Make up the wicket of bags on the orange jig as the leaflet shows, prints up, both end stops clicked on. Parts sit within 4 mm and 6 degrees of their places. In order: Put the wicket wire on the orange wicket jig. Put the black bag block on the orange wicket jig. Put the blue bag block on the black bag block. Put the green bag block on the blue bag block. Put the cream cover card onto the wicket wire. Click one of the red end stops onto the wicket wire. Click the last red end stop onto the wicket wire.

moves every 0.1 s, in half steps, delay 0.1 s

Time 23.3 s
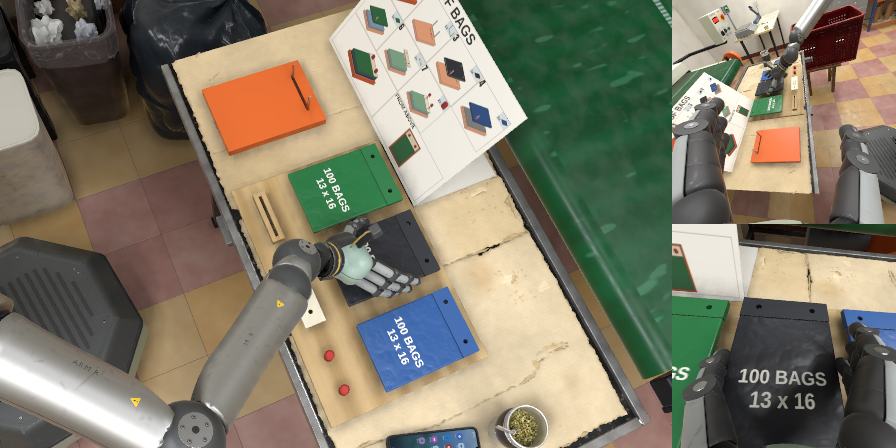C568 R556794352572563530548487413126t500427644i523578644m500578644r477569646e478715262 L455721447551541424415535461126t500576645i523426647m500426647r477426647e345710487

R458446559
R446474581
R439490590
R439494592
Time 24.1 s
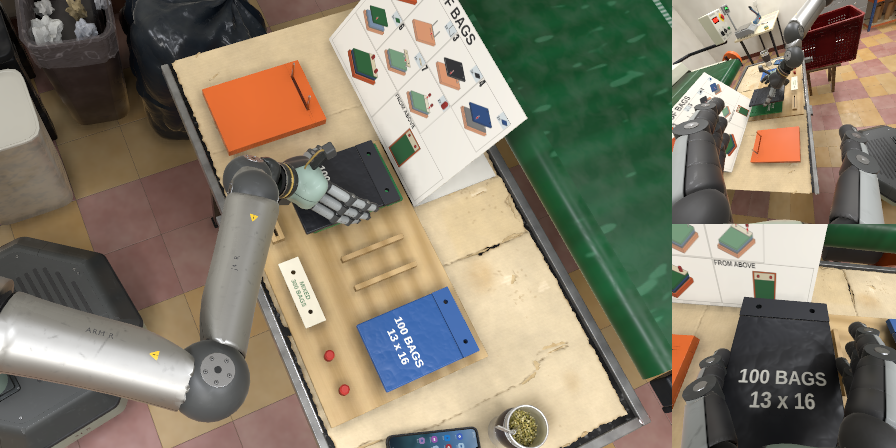C568 R534782383572563530547487413126t500427644i523578644m500578644r477569646e485718284 L455721447551540424415535461126t500576645i523426647m500426647r477426647e345710487

R438496587
R438496587
R438496587498500499500
R437494589
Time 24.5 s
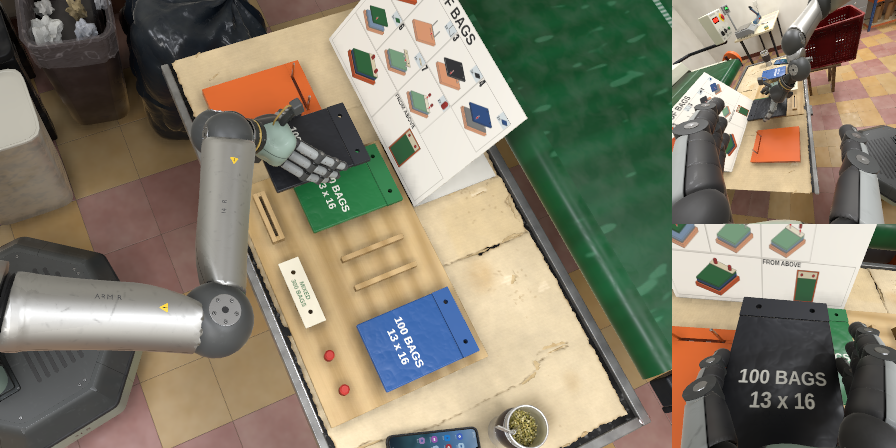C568 R521782403572563530548487413126t500427644i523578644m500578644r477569646e485725305 L455721447551540424415535461126t500576645i523426647m500426647r477426647e345710487

R438496587
R438496585
R443498576
R455502561
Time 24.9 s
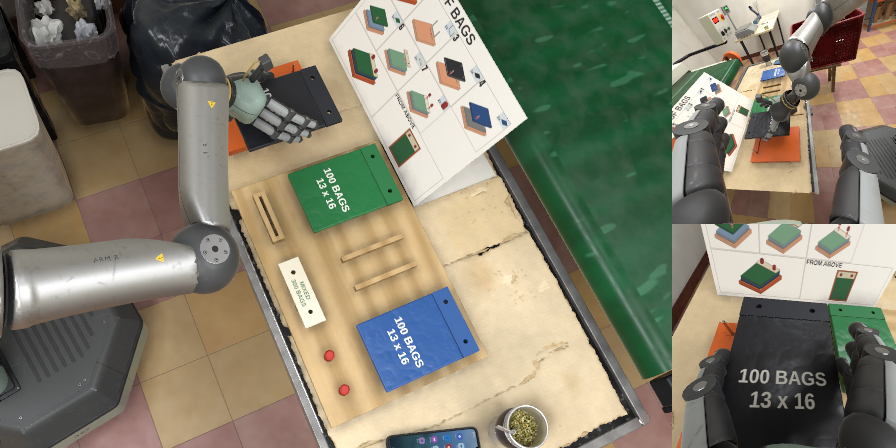C568 R508781423572563530548486413126t500427644i523578644m500578644r477569646e479730328 L455721448551540424415535461126t500576645i523426647m500426647r477426647e345710487

R469508541
R482512520
R493508504
hold
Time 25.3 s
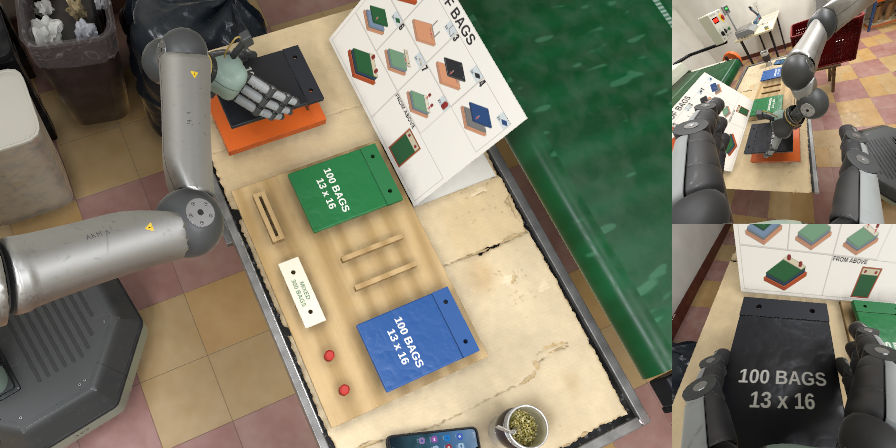C568 R501783433572563529547486413126t500427644i523578644m500578644r477569646e474731338 L455721448551540424415535461126t500576645i523426647m500426647r477426647e345710487

hold
hold
hold
hold
hold
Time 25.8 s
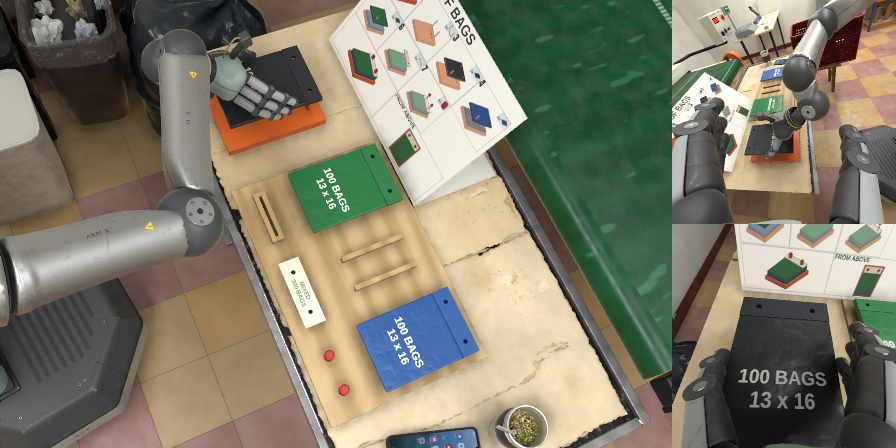C568 R500784433572563529548486413126t500427644i523578644m500578644r477569646e474731338 L455721448551540424415535461126t500576645i523426647m500426647r477426647e345710487

R499496496
hold
R499498496
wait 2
R499500498
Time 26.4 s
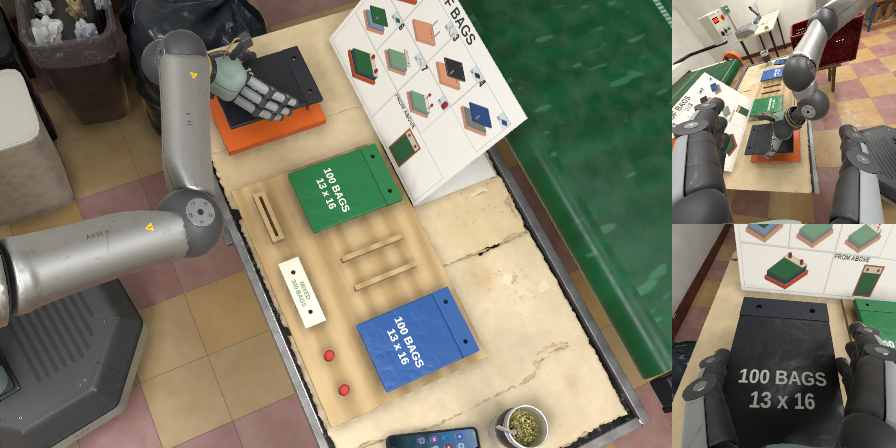C568 R500784433572563529548486413126t500427644i523578644m500578644r477569646e474731338 L455721448551540424415535461126t500576645i523426647m500426647r477426647e345710487

R499502496
R499502496
R499502496501500498500
R499504496
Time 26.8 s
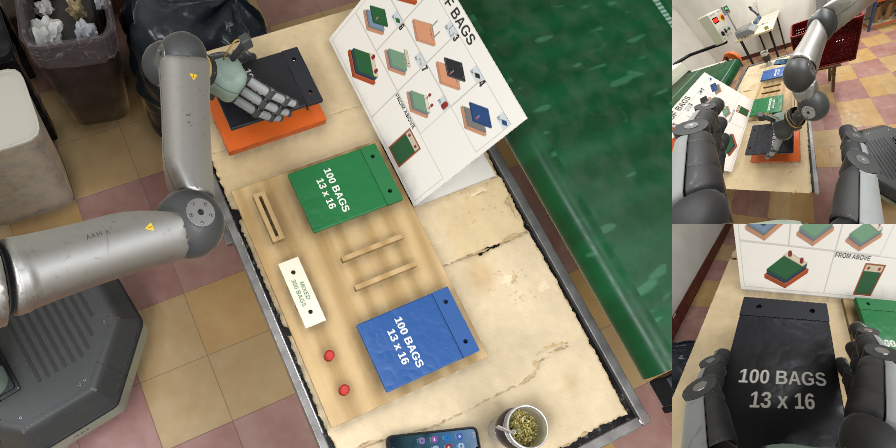C568 R500785433572563529548486413126t500427644i523578644m500578644r477569646e474731338 L455721448551540424415535461126t500576645i523426647m500426647r477426647e345710487

R499508496
R499508498
R499506498
R499510498
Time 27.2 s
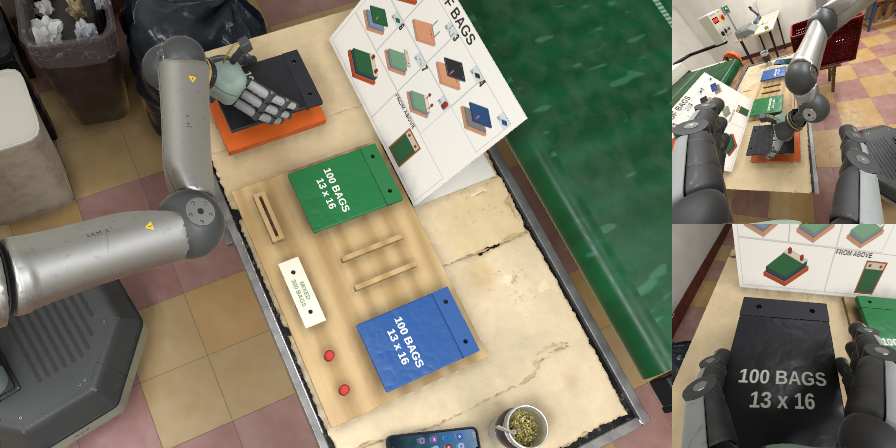C568 R501787433573562529547486413126t500427644i523578644m500578644r477569646e475731338 L455721448551540424415535461126t500576645i523426647m500426647r477426647e345710487

R499518496
R499524496
R499530496
R499528498
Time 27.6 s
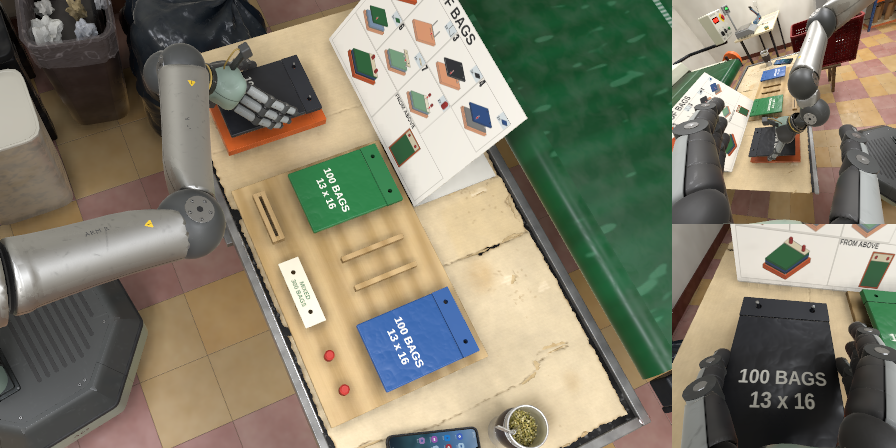C568 R501793433573562529547486413126t500427644i523578644m500578644r477569646e475731338 L455721448551540424415535461126t500576645i523426647m500426647r477426647e345710487

R499524498
R499518496
R499510496
R499504498
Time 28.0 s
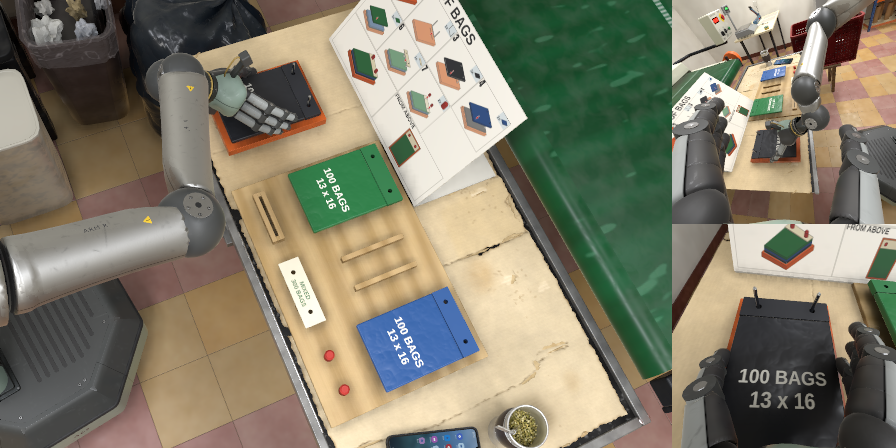C568 R501798433573562529547486413126t500427644i523578644m500578644r477569646e475731338 L455721448551540424415535461126t500576645i523426647m500426647r477426647e345710487

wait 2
Rt500505502r500492502
Rt500502501r500497501
Rt500499500r500501500
R499496498i500501499m500501499
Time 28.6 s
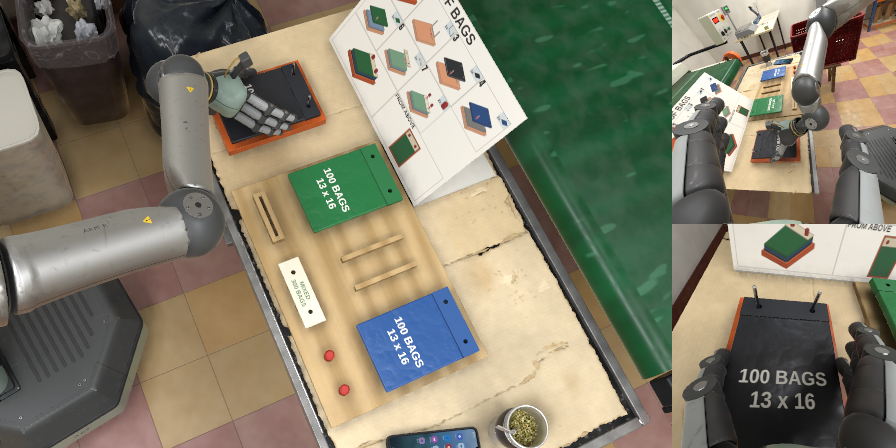C568 R501798433573562530547486413126t500427644i523578644m500578644r477570646e475730338 L455721448551540424415535461126t500576645i523426647m500426647r477426647e345710487

R499476498t500499500i500502499m500502499
R500454494t500499500r500501500e500506494
R506432483t500496499i500504498m500504498r500504501
R517426465t500494498m500504497r500508499
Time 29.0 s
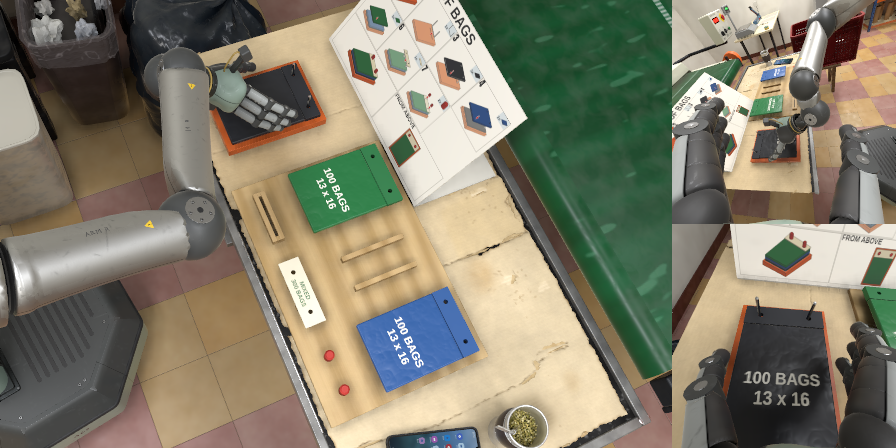C568 R501791432572562530548486413126t500425644i523580643m500580643r477571646e475731337 L455721448551540424415535461126t500576645i523426647m500426647r477426647e345710487

R534448441i500502498m500503498r500507498
R549482416i500499500m500501500
R556496405i500498501m500499501r500501499
R556498405i500498502m500498502
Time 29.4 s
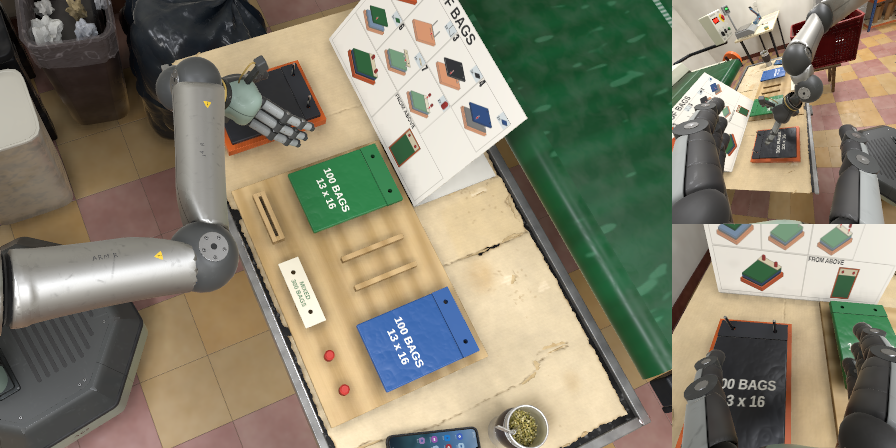C568 R509783418573562530548486413126t500420642i523582642m500583641r477579644e480730325 L455721448551540424415535461126t500576645i523426647m500426647r477426647e345710487

R553498406i500497502m500497502e524472399
R553496406m500497502
R553498406m500497501
R555498407m500498501
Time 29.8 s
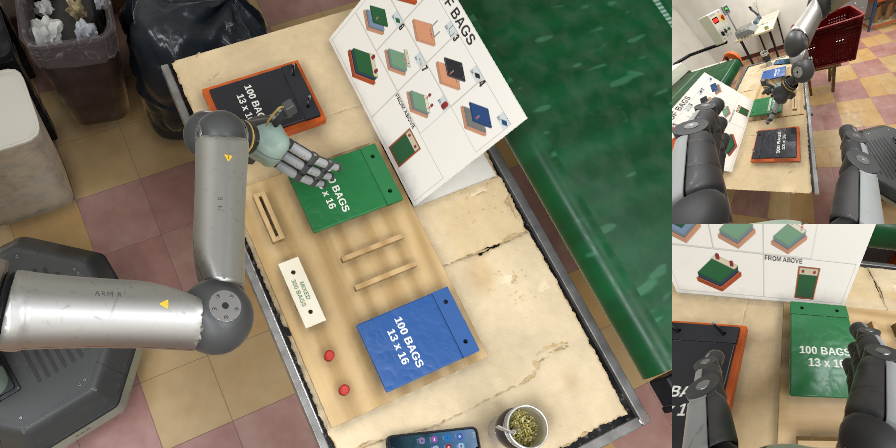C568 R522783398573562529547486413126t500420642i523579644m500580643r477578644e486724303 L455721447551540424415535461126t500576645i523426647m500426647r477426647e345710487

R553498406502500501500
R554496405
R553498406
R555498407
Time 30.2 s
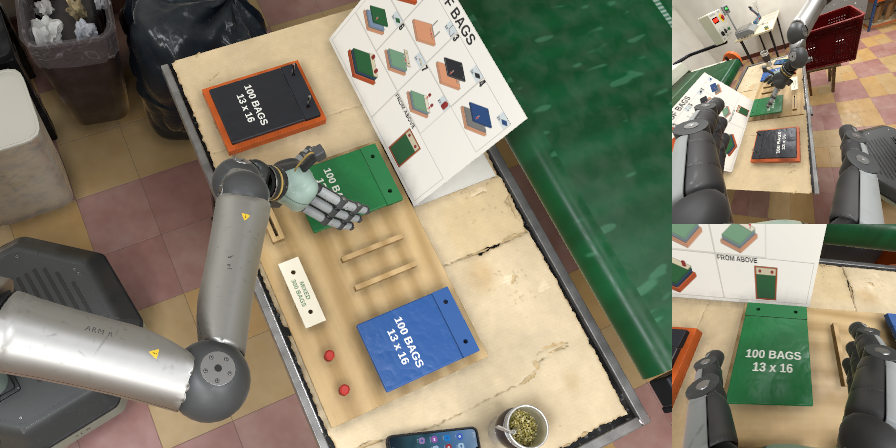C568 R534783378573562530547486413126t500420642i523579644m500579644r477578644e485716281 L455721447551540424415535461126t500576645i523426647m500426647r477426647e345710487

R554498405
R553498406501500498500
R553498406
R553500406
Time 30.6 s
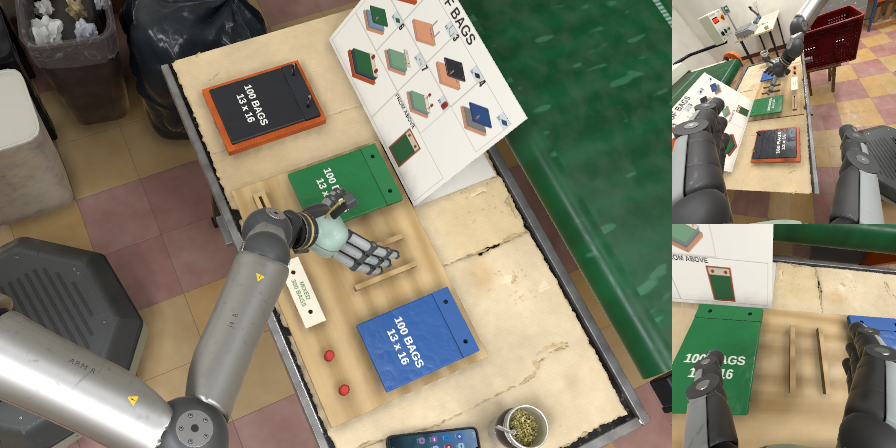C568 R546783357573562530547486413126t500420642i523579644m500579644r477578644e479711263 L455721447551540424415535461126t500576645i523426647m500426647r477426647e345710487

R553504406
R551508408
R551512406e484478473
R550516410e494464484
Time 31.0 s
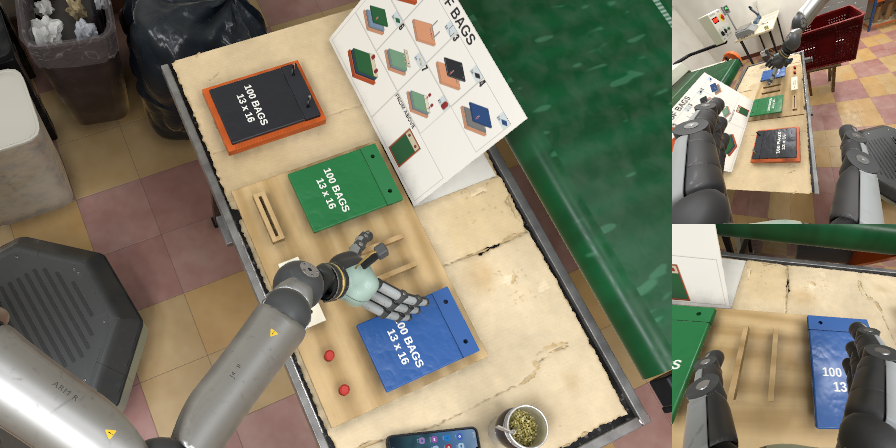C568 R558785337573562530547486413126t500420642i523579644m500579644r477578644e473709252 L455721447551540424415535461126t500576645i523426647m500426647r477426647e345710487

R551518414e501468496
R546524419e502482501
R536518435e503490503
R523514452500500500500e501498502
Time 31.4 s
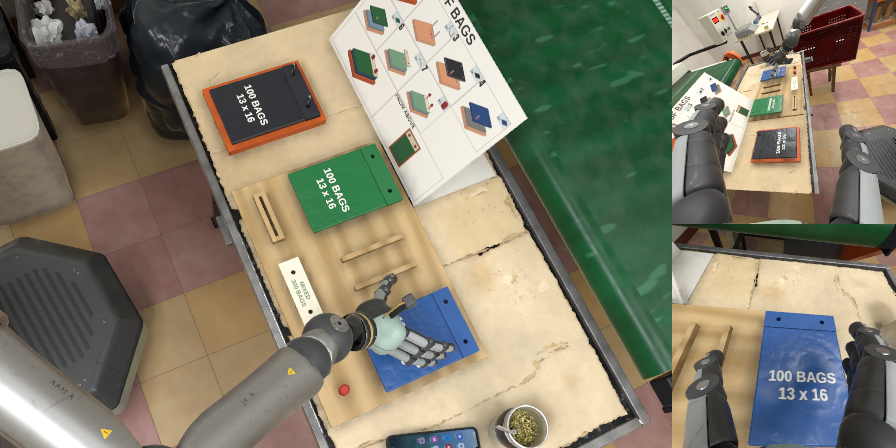C568 R570790317573562530547486413126t500420642i523579644m500579644r477578644e472702249 L455721447551541424415535461126t500576645i523426647m500426647r477426647e345710487

R510504478e501500502
R502500492
hold
hold
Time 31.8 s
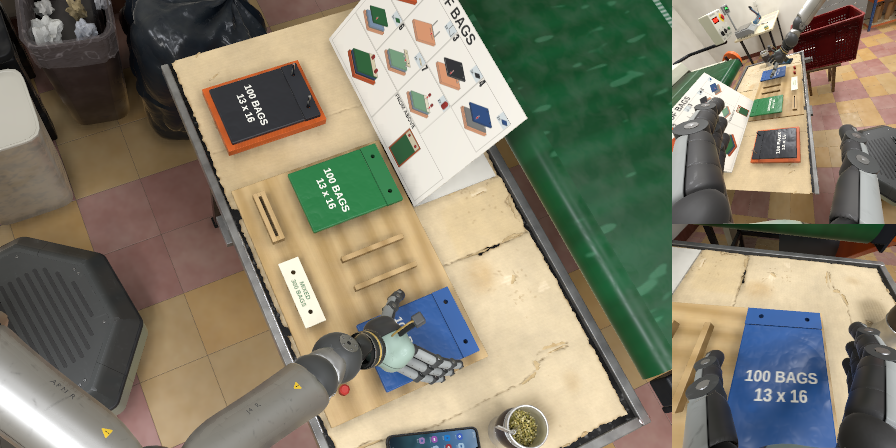C568 R572791314573562530548487413126t500420642i523579644m500579644r477578644e472702249 L455721447551541424415535461126t500576645i523426647m500426647r477426647e345710487

hold
hold
R497498503
hold
hold
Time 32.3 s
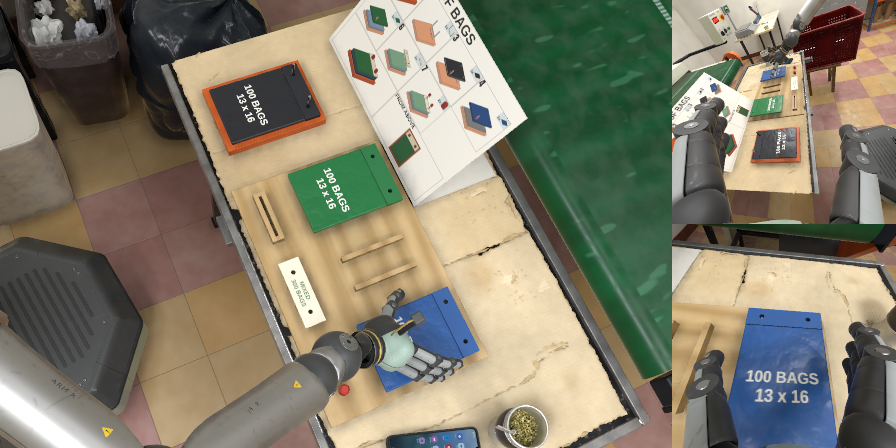C568 R572791314573562530547486413126t500420642i523579644m500579644r477578644e472702250 L455721447551541424415535461126t500576645i523426647m500426647r477426647e345710487

hold
R498514501
R499530502
R500534500
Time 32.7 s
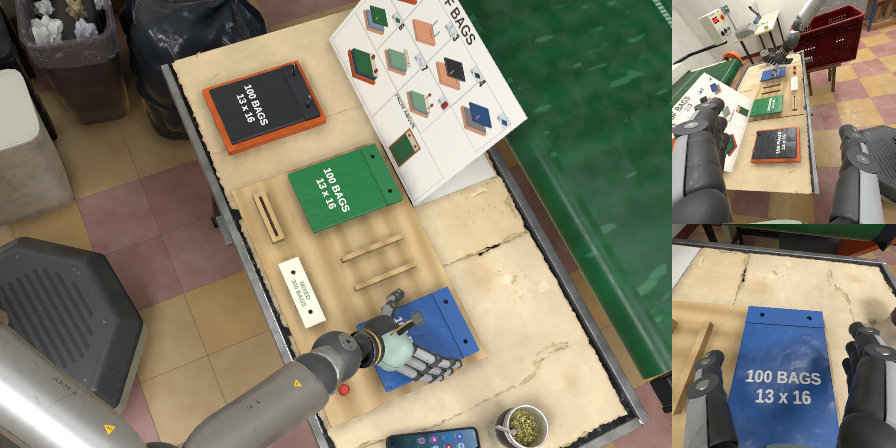C568 R572793315573562530547486413126t500420642i523579644m500579644r477578644e472703250 L455721447551541424415535461126t500576645i523426647m500426647r477426647e345710487

R501524498
R498512499
hold
hold
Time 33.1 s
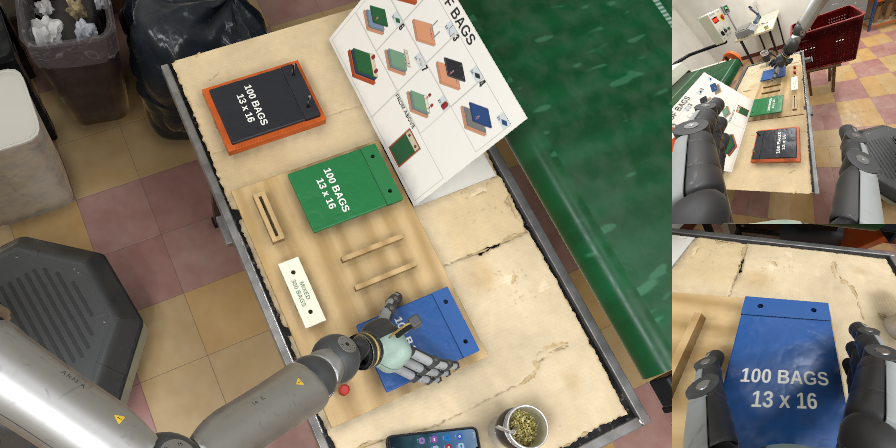C568 R572798315573562530547486413126t500420642i523579644m500579644r477578644e474705253 L455721447551541424415535461126t500576645i523426647m500426647r477426647e345710486

hold
Rt500504502r500493503
Rt500499499r500493502
Rt500507503r500493502
Rt500507503r500495501
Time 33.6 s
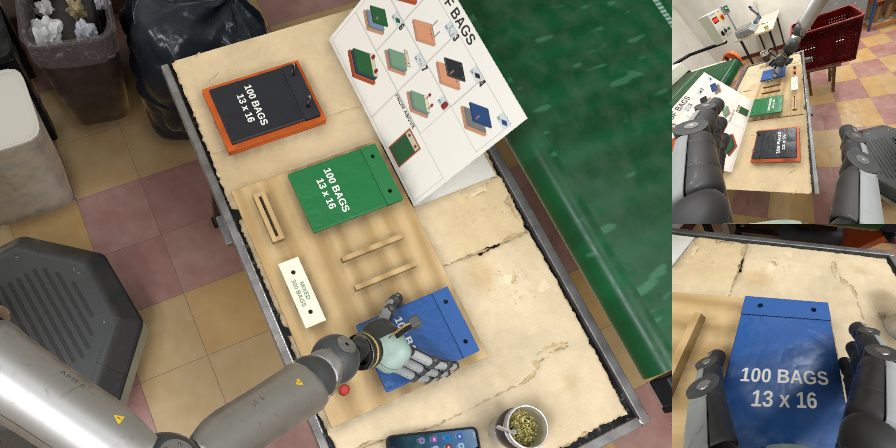C568 R572798315573562530547486413126t500421643i523579644m500579644r477573646e474705253 L455721447551541424415535461126t500576645i523426647m500426647r477426647e345710486

Rt500508503r500495500
Rt500506502
Rr500496500
Rt500504501r500492501
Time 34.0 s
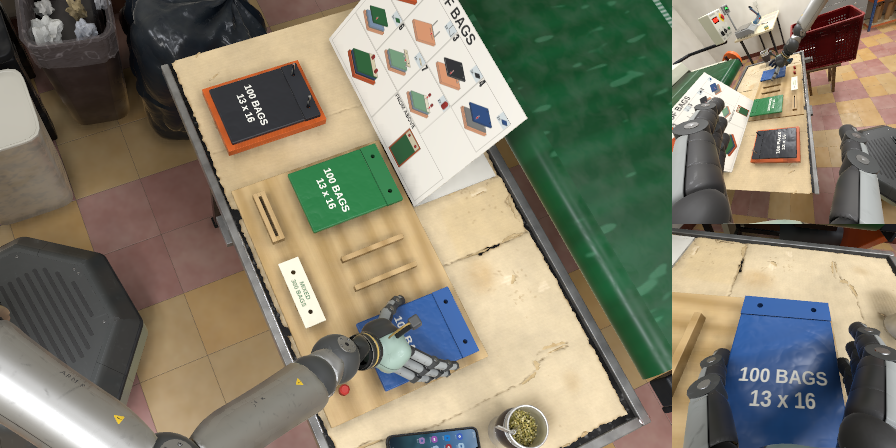C568 R572798315573562530547487413126t500427645i523579644m500579644r477570645e474705253 L455721447551541424415535461126t500576645i523426647m500426647r477426647e345710486

Rt500504501r500491502
Rt500505501r500491502
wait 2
R496476501
R495454505
R485434519
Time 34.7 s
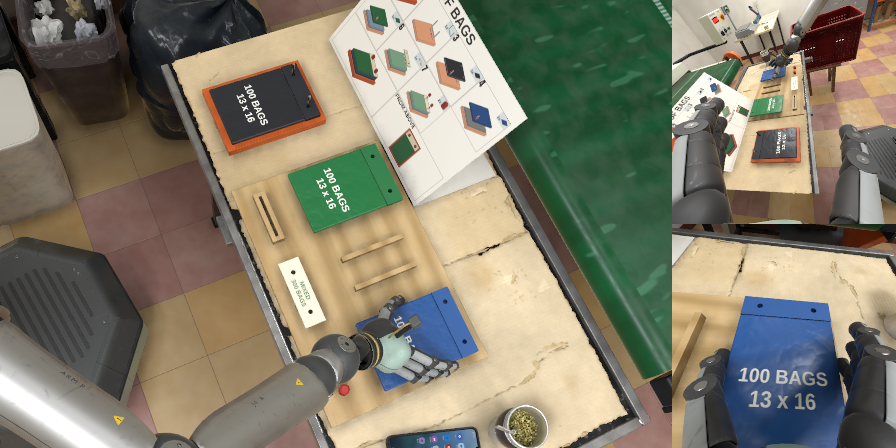C568 R572797315573562530547486413126t500427645i523579644m500579644r477570645e474704252 L455721447551541424415535461126t500576645i523426647m500426647r477426647e345710486

R471428540
R458446566
R449474586
R442492596e528494536
